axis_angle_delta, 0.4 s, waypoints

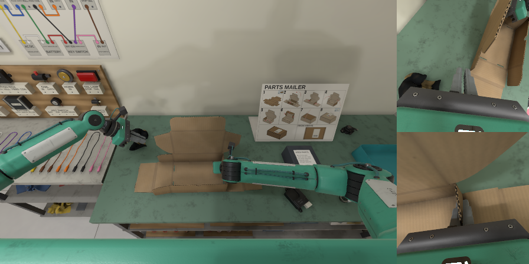R 526 -114 18, 56 1 -83, 2 -100 0, 2. L 578 249 146, 16 -64 -75, -97 -26 1, 6. Base. Head 0 50. Camera 128 2 739, 64 0 -77, 0 -100 0

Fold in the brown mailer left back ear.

right position: -0.1 0.0 -1.5; rotation: 0.40 -0.89 -0.20 0.1; gripper: 0.0
left position: -0.2 -3.1 -8.8; rotation: -0.43 -0.37 0.82 1.4; gripper: 0.0
base: 0.0 0.0 0.0
